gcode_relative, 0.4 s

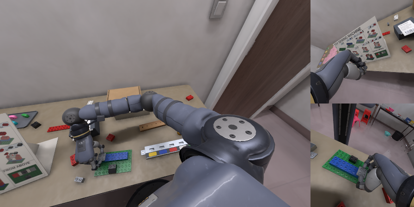R 386 25 34, -13 -20 -97, -83 56 -1, 16, tips 17 25 107, 17 67 108, 6 45 63, -11 42 56, -22 42 51. L 397 360 266, 0 0 -100, -100 0 0, 0, tips 15 -41 124, 23 -50 125, 6 -49 125, -10 -41 60, -22 -40 55. Base. Head -42 46. Camera 110 -53 549, 52 -47 -72, -67 -74 0

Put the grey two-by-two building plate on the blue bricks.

T1 G91 G1 X-0.4 Y-0.4 Z-6.5 A0.0 B0.0 C0.0 S1.1
